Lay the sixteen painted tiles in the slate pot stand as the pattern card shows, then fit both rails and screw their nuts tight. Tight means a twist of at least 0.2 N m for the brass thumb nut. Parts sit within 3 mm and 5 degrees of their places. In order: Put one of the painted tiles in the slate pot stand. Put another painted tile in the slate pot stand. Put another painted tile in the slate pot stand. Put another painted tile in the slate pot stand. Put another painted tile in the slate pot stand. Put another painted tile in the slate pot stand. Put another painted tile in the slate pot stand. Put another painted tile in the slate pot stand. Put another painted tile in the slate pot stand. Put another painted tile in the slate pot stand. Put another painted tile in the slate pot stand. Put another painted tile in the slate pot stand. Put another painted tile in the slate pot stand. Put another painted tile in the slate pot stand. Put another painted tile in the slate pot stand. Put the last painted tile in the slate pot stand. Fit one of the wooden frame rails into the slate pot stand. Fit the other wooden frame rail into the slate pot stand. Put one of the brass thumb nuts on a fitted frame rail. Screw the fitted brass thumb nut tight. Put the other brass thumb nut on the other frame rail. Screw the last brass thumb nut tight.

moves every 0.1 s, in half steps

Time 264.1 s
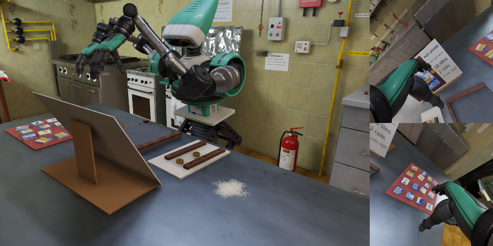C520 R385556593500600501429501429096t515488623i521606624m504606625r487607622l472604602e437530684 L433544491501600500571499571096t515512623i521394624m504394625r487393622l472396602e510551487

hold
Rm500498500
Ri498500500m500481499r500489501l500498501
Ri496500500m500456485r500458494l502476507
Ri495500500m502445462r502437467l506446496
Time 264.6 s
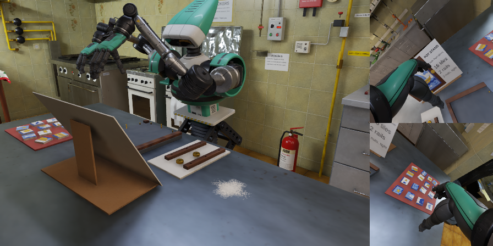C520 R385556593501600501429501429086t515488623i518605624m504573618r487578620l473590608e437530684 L433544491501600500571499571096t515512623i521394624m504394625r487393622l472396602e510551487

Rm502458456r503449447l507439468
Ri498500500m502482468r502476456l505461455
Rr501496479l501489465
Rm500499494l500501483
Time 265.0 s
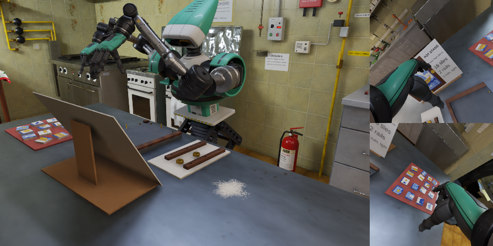C520 R385556593500600501429501429072t515488623i516605624m506544578r490539570l478539564e437530684 L433544491501600500571499571096t515512623i521394624m504394625r487393622l472396602e510551487

Ri500499500m500500496r500501495
R495512509t500506501i500494501l501500497 L504500498
R488532522t500511501i500489501 L511500497
R481560542499500501500t500512501 L525500493499500501500e522500485
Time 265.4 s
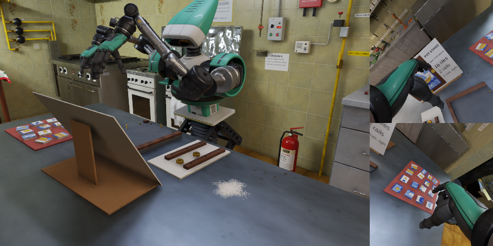C520 R383561596501600501429501429059t515496624i516596625m506544575r490540566l479539560e439531685 L434544491500600500571500571096t515512623i521394624m504394625r487393622l472396602e511552486

R470590562497500503500t500506500i500493500 L542498490e543498474
R470582562497500503500t500505500i500495500 L559498483497500503500e557498468
R479548546t500506501i500493501m500500499l500500499 L570498480e565496467
R488518525499500501500t500514501i500486501m500500497r500500497l500500497 L554500482499500501500e556500475
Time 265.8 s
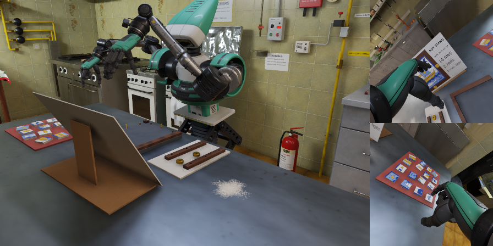C520 R377576607499600499430499429047t515504625i516588626m506544574r490540566l479539559e448533690 L447544487498600498571502571096t515512623i521394624m504394625r487393622l472396602e522552480

R495504509t500501500i499500500m500499500r500499500l500500499 L525498490e526496489
Rm500500501r500500501l500500501
hold
Ri500503500
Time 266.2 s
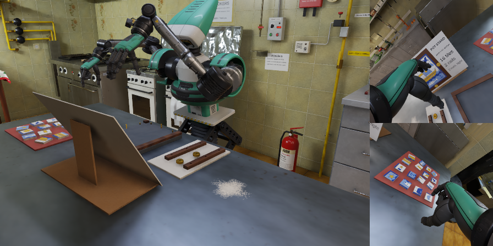C520 R377576608499600498430498429048t515504625i515589625m506544574r490540566l479539560e449533690 L448544487498600498571503571096t515512623i521394624m504394625r487393622l472396602e526551479

hold
hold
R503498500 L503500500
R501498499
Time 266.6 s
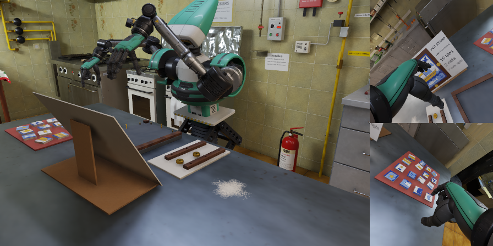C520 R377576608499600499430498429049t515504624i515590626m506544574r490540566l478539560e449533690 L448544487498600498571503571096t515512623i521394624m504394625r487393622l472396602e526551479

L501498499
hold
hold
B500500501
B498497506
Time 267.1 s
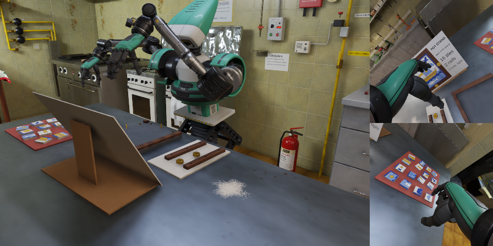C520 R377576608499600498430498429049t515504624i515590626m506544574r490540566l478539560e449533690 L449543487498600498571502571096t515512623i521394624m504394625r487393622l472396602e526551479

B495491515
B493484526
B491479536
B488473545
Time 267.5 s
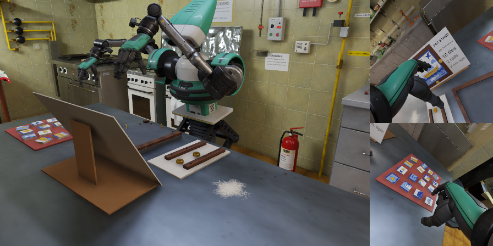C520 R375576604499600499434498425049t515504624i515590626m506544574r490540566l478539560e440533691 L453544487498600498566502575096t515512623i521394624m504394625r487393622l472396602e532551486

B485468553
L500500503 B484464560
B483461566
B482458571
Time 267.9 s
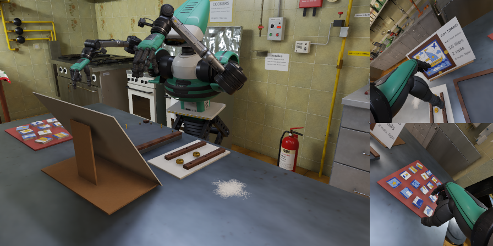C520 R369576593499600498449498414049t515504624i515590626m506544574r490540566l478539560e418533690 L468544493499600498551503586096t515512623i521394624m504394625r487393622l472396602e545551504

B481456575
B481455576
B481455576
B481456574
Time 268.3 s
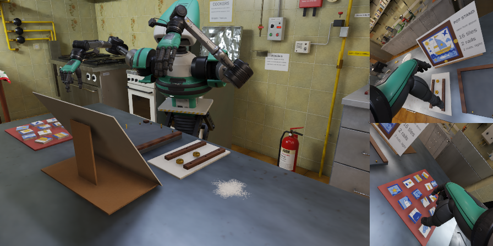C520 R365576579500600498467498406049t515504624i515590626m506544574r490540566l478539560e391533684 L482544501499600498533503594096t515512623i521394624m504394625r487393622l472396602e556551531

L499500498 B482457571
B483460567
B484464562
B485468554
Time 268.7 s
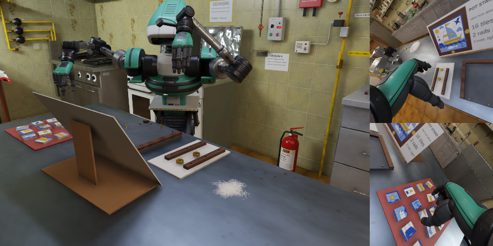C520 R364576563500600498490498401049t515504624i515590626m506544574r490540566l478539560e368533672 L495543514500600497510503599096t515512623i521394624m504394625r487393622l472396602e561551556

B488473546
B490479537
B492484527
B495490516
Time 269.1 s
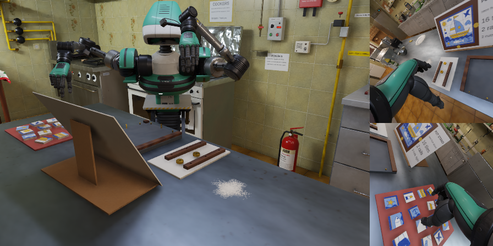C520 R365576556500600498501498400049t515504624i515590626m506544574r490540566l478539560e356533664 L501543521500600497500503600096t515512623i521394624m504394625r487393622l472396602e561551571

hold
hold
hold
E490496
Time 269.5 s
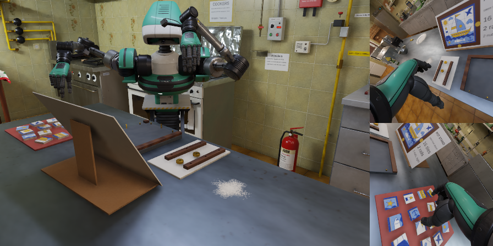C520 R365576554500600498503498400049t515504624i515590626m506544574r490540566l478539560e355533663 L502544522500600498498502600096t515512623i521394624m504394625r487393622l472396602e561551573

E465485
E434472
E411462
E407461
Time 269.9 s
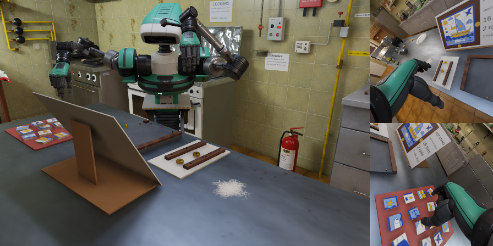C520 R365576555500600498502498400049t515504624i515590626m506544574r490540566l478539560e355533664 L502544522500600497498503600096t515512623i521394624m504394625r487393622l472396602e561551573

E426469
hold
hold
hold
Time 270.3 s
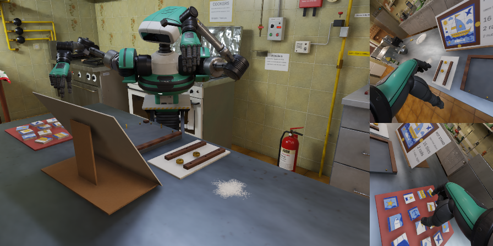C520 R365576555500600498502498400049t515504624i515590626m506544574r490540566l478539560e355533664 L502544522500600498498502600096t515512623i521394624m504394625r487393622l472396602e561551573

hold
hold
hold
hold
R484508495500508500500 L507500505
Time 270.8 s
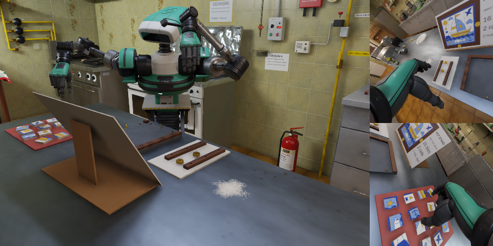C520 R365576554500600498502498400049t515504624i515590626m506544574r490540566l478539560e355533664 L502544522500600498498503600096t515512623i521394624m504394625r487393622l472396602e561551572

R463522486500518500500 L519500510e526494513
R435540474500532500500 L536500519497500499500e549486528
R412554464500546500500 L552498528496500500500e570482544
R396564459500554500500 L567498534e580478559
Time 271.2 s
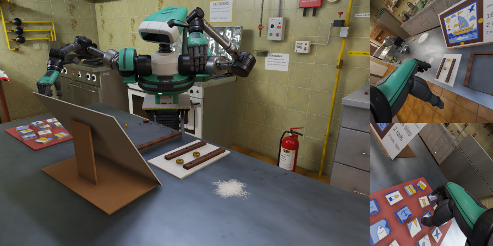C520 R349586548500600499475499403049t515504624i515590626m506544574r490540566l478539560e354531659 L511544527500600495498505600096t515512623i521394624m504394625r487393622l472396602e571549578

R387566457498556501500 L577498540496500500500e587476576
R390562458498554501500 L587500546496500500500e588482591
R399554462498550501500 L594500551496500500500e580498595
R426548472499538503500 L599498555496500500500e570512599
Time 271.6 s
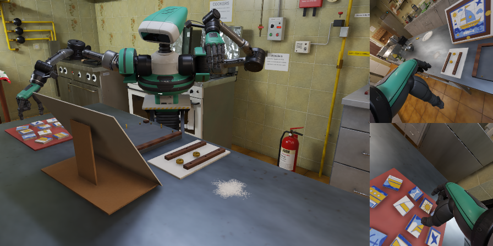C520 R327599539500600499441499419049t515504624i515590626m506544574r490540566l478539560e349535645 L530544537501600491498509600096t515512623i521394624m504394625r487393622l472396602e589546597

R454542482499524503500 L600500554496500500500
R479524491499512503500 L601500554496500500500
R495508498 L597500552
L590498549497500499500
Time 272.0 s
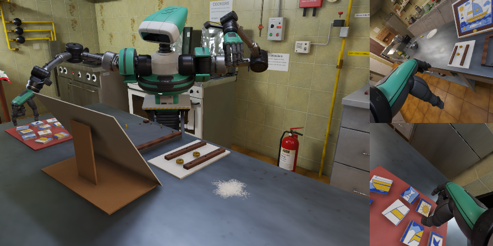C520 R323603538499600499435498424049t515504624i515590626m506544574r490540566l478539560e348539641 L551544549500599488498512599096t515512623i521394624m504394625r487393622l472396602e600550621

L578498542496498500500
L546500525
L515500507500500500500
hold
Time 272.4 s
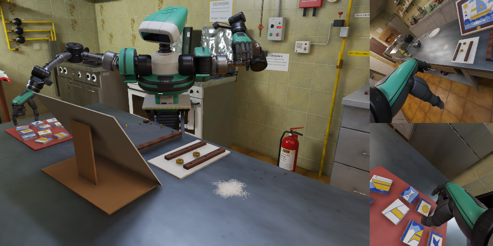C520 R323603538499600499435498424049t515504624i515590626m506544574r490540566l478539560e348539641 L559544553500599486498514599096t515512623i521394624m504394625r487393622l472396602e602551635

hold
hold
hold
Re497512504
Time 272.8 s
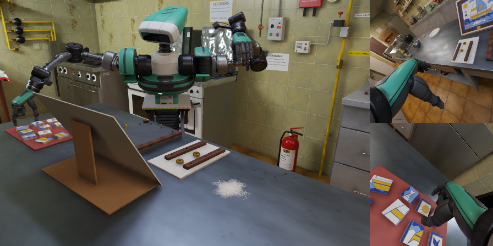C520 R323603538499600499435498424049t515504624i515590626m506544574r490540566l478539560e348539641 L559544553500599486497514599096t515512623i521394624m504394625r487393622l472396602e602551635

Re495524503
Re494530506
R500500500500502500500e495530507
Re496528505
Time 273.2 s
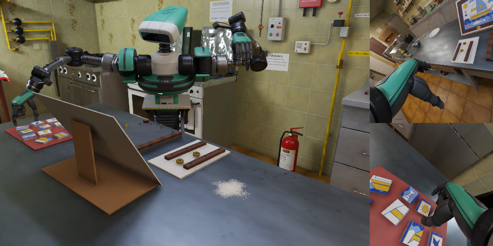C520 R323603538499600499434498425049t515504624i515590626m506544574r490540566l478539560e347545642 L559544553500599486497514599096t515512623i521394624m504394625r487393622l472396602e602551635

R500500500e496526502
Re497522504
Re497522499
Re498520501
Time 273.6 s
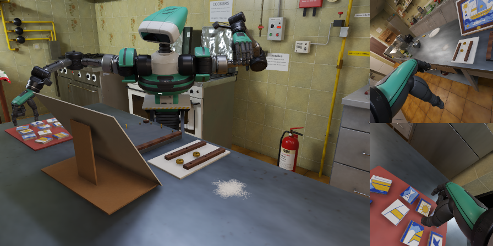C520 R323603538499600499434498425049t515504624i515590626m506544574r490540566l478539560e346550643 L559544553500599486497514599096t515512623i521394624m504394625r487393622l472396602e602551635

Re498522501
Re498524501
hold
hold
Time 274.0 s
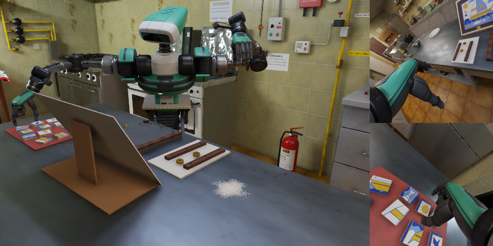C520 R323603538499600499434498425049t515504624i515590626m506544574r490540566l478539560e346554643 L559544553500599486497514599096t515512623i521394624m504394625r487393622l472396602e602551635

hold
hold
R491522500t500505500i500496500
R484544500 L503500501
R487550501502500499500i500496500 L506500503
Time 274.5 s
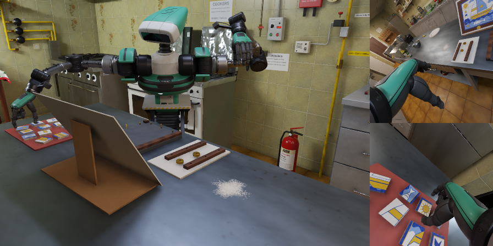C520 R321608538499600499434498425044t515507624i515587626m506544574r490540566l478539560e346554642 L559544553500599486497514599096t515512623i521394624m504394625r487393622l472396602e602552635

R496542500t500504500i500496500 L507498505
R500532500t500504500i500496500 L510498506
R500522500i500496500 L513500507
R500510500t500504500i500496500 L514500508
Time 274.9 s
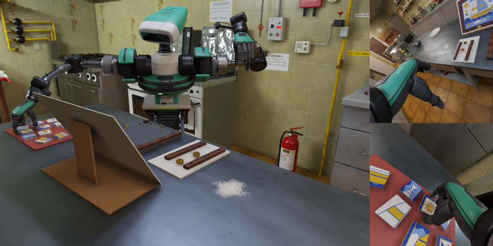C520 R321615537499600499434499425038t515510624i515583626m506544574r490540566l478539560e346554641 L561544554500599486497514599096t515512623i521394624m504394625r487393622l472396602e602552638

R499508503t500504500i500495500 L514500508498500501500
Ri500495500 L513500507
Rt500504500i500495500 L513500507
Rt500504500i500494500 L512498505
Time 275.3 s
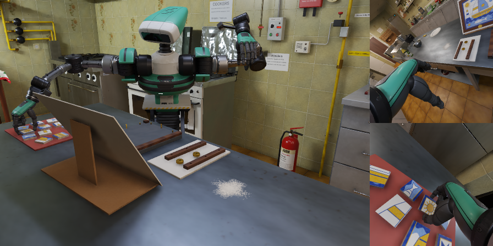C520 R321615538500600500434499425034t515512624i515577626m506544574r490540566l478539560e346554641 L565544556500599485497515599096t515512623i521394624m504394625r487393622l472396602e602552643

Rt500505500i500494500 L510498506499500498500
Ri500494500 L509498504
Rt500501500i500499500 L507500505
Rt500506500i500494499m500500499r500500499l500500499 L505500502
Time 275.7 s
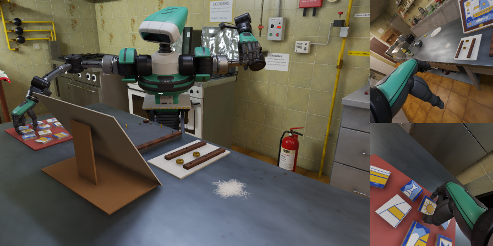C520 R321615538500600499434499425033t515511624i515574626m506544574r490540566l478539560e346554641 L567544558500599485497515599096t515512623i521394624m504394625r487393622l472396602e602552645

R498504501t500511499i501490498m500500497r500500497l500500497 L503498501
R498486501t501515498i502486497l501500497
R502464499m500500497r500500497
R518444495t501515498i501486497m500500497r500500497l501501498
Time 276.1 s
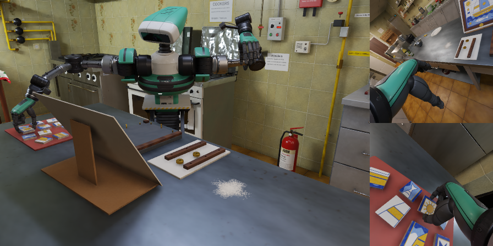C520 R321612538499600500434499425030t515513624i516573625m506544571r490540563l479539557e346554641 L567544558500599485498515599096t515512623i521394624m504394625r487393622l472396602e602552646

R540440490m500500497l501501498 L501500502
R571450479m500500497r500500497l500500498
R598464471m500500497r500500497l500500498
R613480465500502500500
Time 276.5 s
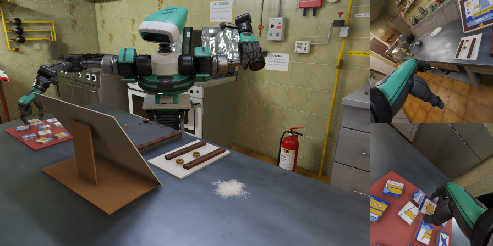C520 R335601534499600499434499425030t515513624i515573625m506544567r490540560l479540554e345554639 L567544558500599485497515599096t515512623i521394624m504394625r487393622l472396602e602552646

R619494464m500500497r500501497l500501498
R619500464
R619500464502502499500m500500497l500501498
R619500464
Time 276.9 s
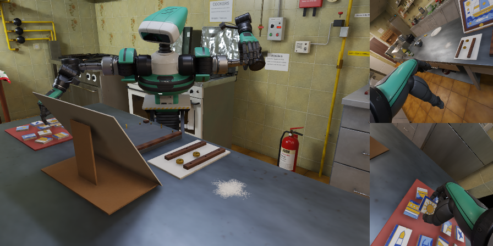C520 R361600526499600499433499426030t515513624i514573625m506544564r490541557l478541552e346557625 L567544558500599485498515599096t515512623i521394624m504394625r487393622l472396602e602552646

R619500464m500501498r500501499e519510410
R619500464500502500500
R619498464
R619502464r499501499
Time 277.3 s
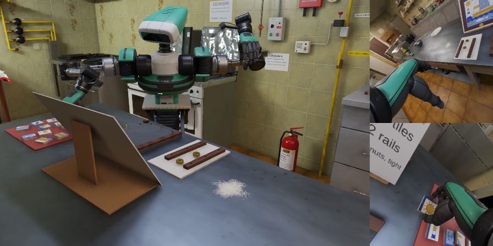C520 R387600519498600499432498427031t515513624i514573625m506545562r490542557l478541551e352559606 L567544558500599485498515599096t515512623i521394624m504394625r487393622l472396602e602552646

R619500464501500497500e553508405
R619500464501502497500e563504406
R619498464500502500500e573504408
R620500466e579504416
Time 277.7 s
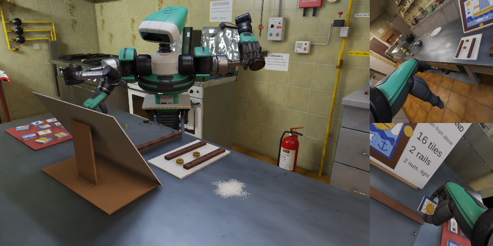C520 R413600511499600499431499428031t515513624i514573625m506545562r490542556l478541551e365561585 L567544558501599485497515599096t515512623i521394624m504394625r487393622l472396602e602552646

R619500464500502500500e587502422
R619498464e596500429
R618500465e601500438
R614500467e600500450
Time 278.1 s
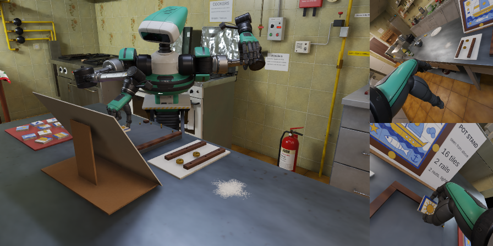C520 R439600504499600500430499428031t515513624i514573625m506545562r490542556l478541551e386561570 L567544558500599485497515599096t515512623i521394624m504394625r487393622l472396602e602552646

R603500471499502498500t499514498r500501500e596498459
R575508479e572500474
R545516487
R519512494
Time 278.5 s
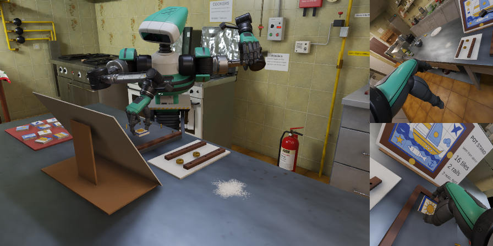C520 R456602499499600500430499429031t514513624i514573625m506545562r490543556l478541551e402561564 L568544558500599485498515599096t515512623i521394624m504394625r487393622l472396602e602552646

hold
Rt502514499
hold
hold
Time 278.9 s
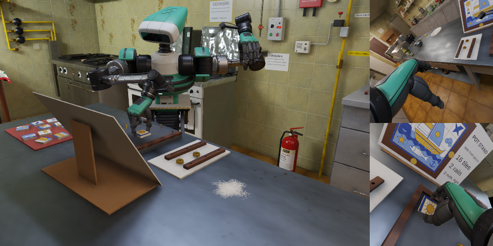C520 R457603499499600499430499429031t514513624i514573625m506545562r490543556l478541551e403562564 L567544558500599485498515599096t515512623i521394624m504394625r487393622l472396602e602552646

hold
hold
R499500498 L498500501
hold
hold
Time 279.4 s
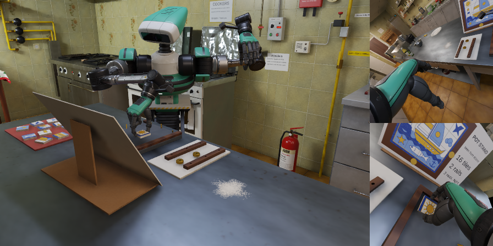C520 R457603499499600499430499429031t515513624i514573625m506545562r490543556l478541551e403562564 L567544558500599485498515599096t515512623i521394624m504394625r487393622l472396602e602552646

hold
R498518496
R496536493499502498500
R497538495
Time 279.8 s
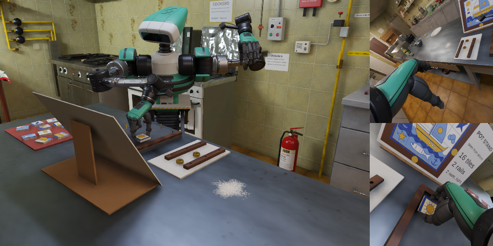C520 R456608498500600499429499429031t515513624i514573625m506545562r490543556l478541551e403564564 L567544558500599485498515599096t515512623i521394624m504394625r487393622l472396602e602552646

R501526497
R503516496
R504510495
hold
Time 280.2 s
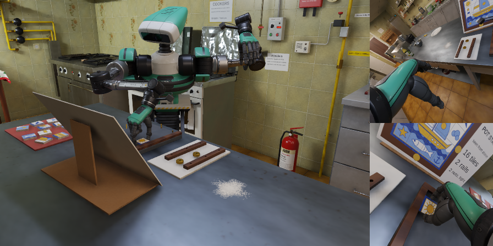C520 R457611497500600499429499430031t514513624i514573625m506545562r490543556l478541551e404566564 L567544558500599485498515599096t515512623i521394624m504394625r487393622l472396602e602552646

hold
hold
R500500500499500503500t501511499i502490498
R500498500497500504500t501504500i501497500
R498496501493500508500t500499500i500501500
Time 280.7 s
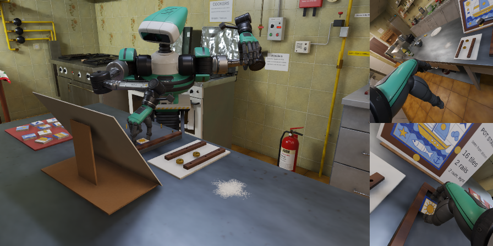C520 R457611497498600498429498430032t514513624i515573625m506545562r490543556l478541551e404566564 L567544558500599485498515599096t515512623i521394624m504394625r487393622l472396602e602552646

R499494503489500513500i500501500
R500492504485500515500t500498500i500502500
R497492504485502515500t500498500i500502500
R490494494492502511500t500495500i500507500m500499502r500499501l500499501
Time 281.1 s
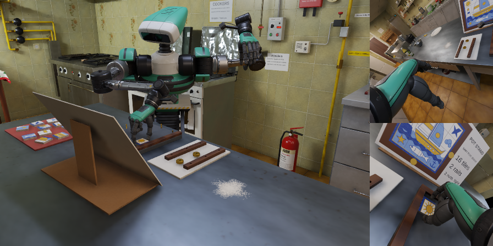C520 R456610497488599488430484431035t514510624i515575626m506545562r490543556l478541551e405565564 L567544558500599485497515599096t515512623i521394624m504394625r487393622l472396602e602552646

R484498484t500493500i500511500m500499506r500500503l500499504
R481498478m500499508r500498506l500499503
R481498478t501497500m500499507r500499503l501499506e494490501
R485500485m500500506r500497504
